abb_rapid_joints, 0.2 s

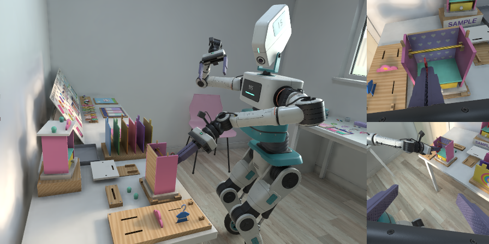R joints 81 43 -24 123 -69 93 39, 345 -81 1178, 23 73 -64, 77 -54 -35, 128. L joints 102 66 -119 110 32 -51 -96, 613 384 887, 78 17 -61, 21 -98 0, 2. Torso joints 296. Base. Camera 784 1212 1305, -22 -93 -29, -98 20 9
T_ROB_R: MoveAbsJ [80.8,43.3,-23.9,122.8,-69.3,93.2,39.5], vmax, fine, tool0;
T_ROB_R: g_MoveTo 128.0;
T_ROB_L: MoveAbsJ [101.7,66.3,-118.5,109.7,32.1,-51.3,-96.2], vmax, fine, tool0;
T_ROB_L: g_MoveTo 2.2;
Set_torso [296.1];
Set_base [0.0,0.0,0.0];

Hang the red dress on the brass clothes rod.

T_ROB_L: MoveAbsJ [101.2,64.1,-118.1,105.7,33.7,-49.5,-97.4], vmax, fine, tool0;
T_ROB_L: g_MoveTo 0.3;
Set_base [0.2,0.0,0.0];
